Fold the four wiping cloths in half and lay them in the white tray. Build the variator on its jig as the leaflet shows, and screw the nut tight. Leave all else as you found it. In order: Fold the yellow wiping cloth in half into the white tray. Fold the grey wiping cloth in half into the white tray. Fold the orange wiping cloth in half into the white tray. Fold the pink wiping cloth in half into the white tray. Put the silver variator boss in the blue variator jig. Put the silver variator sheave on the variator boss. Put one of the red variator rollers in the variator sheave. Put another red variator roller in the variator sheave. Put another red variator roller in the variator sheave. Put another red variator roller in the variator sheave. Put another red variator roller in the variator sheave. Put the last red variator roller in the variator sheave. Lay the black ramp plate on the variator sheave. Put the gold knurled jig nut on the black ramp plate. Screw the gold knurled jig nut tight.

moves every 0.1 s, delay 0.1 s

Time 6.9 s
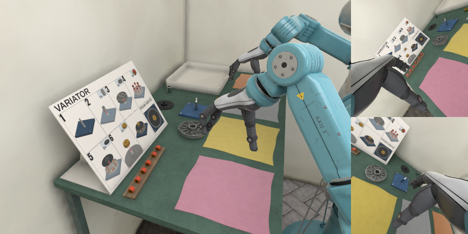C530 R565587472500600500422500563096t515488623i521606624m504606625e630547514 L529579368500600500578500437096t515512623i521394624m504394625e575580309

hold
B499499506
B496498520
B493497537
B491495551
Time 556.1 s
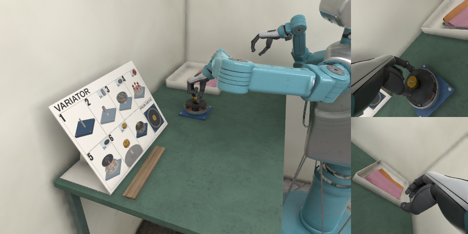C530 R607588576471594519422465552024t515527624i521566625m504566625e678606584 L522620504499600500587500451011t498472624i532436625m507455569e541561419

Lt515503500i487498500
Lt508496499i494504499
Lt503490499i499510499
Lt501488498i501512498
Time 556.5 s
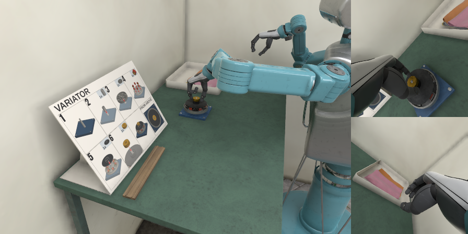C530 R607588576471594519422465552024t515527624i521566625m504566625e678606584 L522620504499600500587500451020t516478624i515430625m507455569e541561419

Lt498490498
Lt497490498i503510498
Lt495490498i504510497
Lt494489498i506511497
Lt492488498i506512497
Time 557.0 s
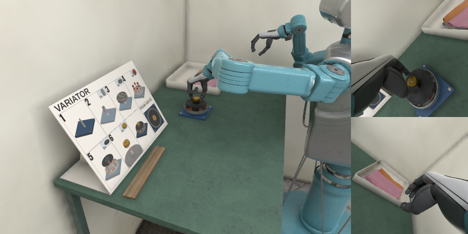C530 R607588576471594519422465552024t515527624i521566625m504566625e678606584 L522620504499600500587500451016t515475624i516433626m507455569e541561419

Lt492486498i506512497
Lt493485499i505513498
Lt496485499i503513498
Lt497485498i500513497
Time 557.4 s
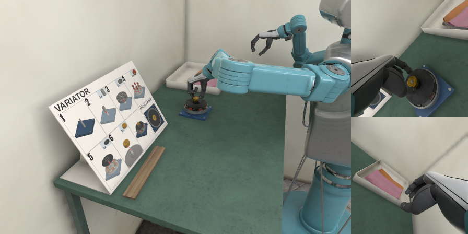C530 R607588576471594519422465552024t515527624i521566625m504566625e678606584 L522620504499600500588500452012t507473625i526436625m507455569e541561419

Lt493496499i504501500
Lt491498499i504497500
Lt493500499i504496500
L500500500t502505499i498493500
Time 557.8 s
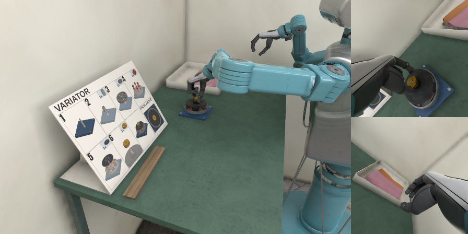C530 R607588576471594519422465552024t515527624i521566625m504566625e678606584 L522620504499600500587500452007t499470625i532440626m507455569e541561419

Lt511508500i489491500
Lt518509500i483492500
Lt516505500i484496500
Lt510499499i491502499
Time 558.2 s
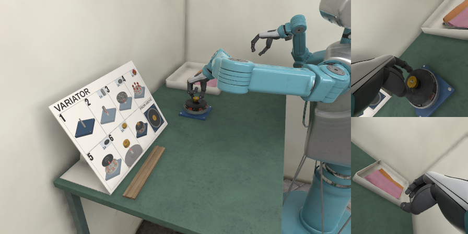C530 R607588576471594519422465552024t515527624i521566625m504566625e678606584 L522620504499600500587500451019t507477625i524430626m507455569e541561419

Lt504492499i497509499
Lt502489498i501512498
Lt499490498i502511498
Lt498490498
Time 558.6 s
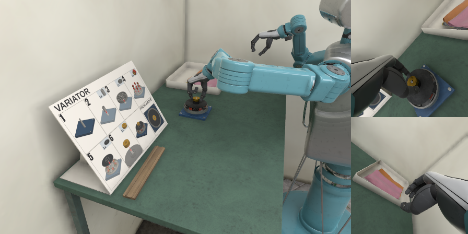C530 R607588576471594519422465552024t515527624i521566625m504566625e678606584 L522620504499600500587500451016t516475624i515433625m507455569e541561419

Lt496490498i503510498
Lt495489498i505510498
Lt493488498i506511497
Lt493487498i507512497
Lt492486498i505513497
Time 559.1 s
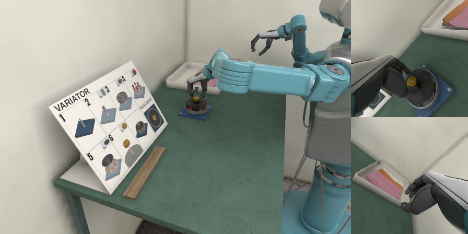C530 R607588576471594519422465552024t515527624i521566625m504566625e678606584 L522620504499600500587500451015t512475625i521435625m507455569e541561419

Lt495485498i504513497
Li501513498
Lt493495499i504503500
L498500499t491497499i504499500
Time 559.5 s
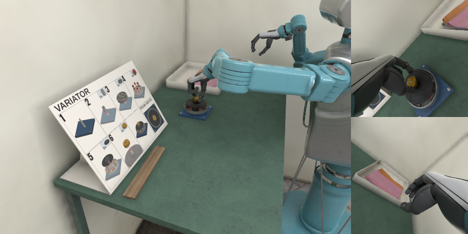C530 R607588576471594519422465552024t515527624i521566625m504566625e678606584 L523620504499600500587500451009t505472625i530441625m507455569e541561419

Lt492499499i504497500
Lt498503500i500495500
Lt508508500i493491500
Lt516509500i485491500
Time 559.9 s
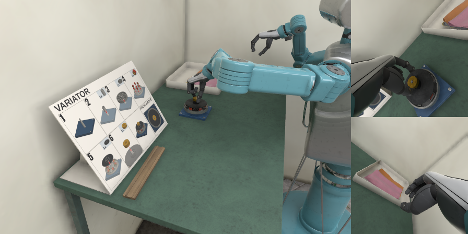C530 R607588576471594519422465552024t515527624i521566625m504566625e678606584 L522620504499600500587500451010t497472624i533437625m507455569e541561419

Lt519507500i483493500
Lt513502499i488499500
Lt506495499i495506499
Lt502489498i500511498
